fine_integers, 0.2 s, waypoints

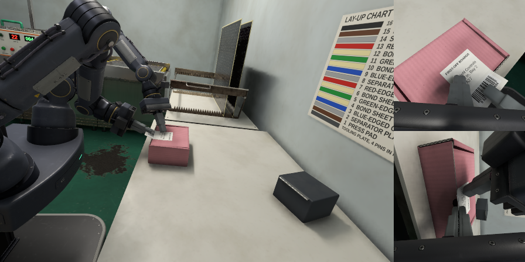R 409 81 79, 92 -9 -38, 37 -3 93, 0. L 462 104 84, 35 -52 -78, -81 -58 2, 0. Base. Camera 446 -640 392, 18 91 -37, 98 -14 14
40924,8126,7850,15373,14063,9422,3,46243,10420,8377,24002,-12162,8327,0,0,0,0

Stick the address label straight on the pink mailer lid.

41019,8102,7930,15436,14043,9435,0,46212,10489,8284,24165,-12082,8123,0,24,21,-1
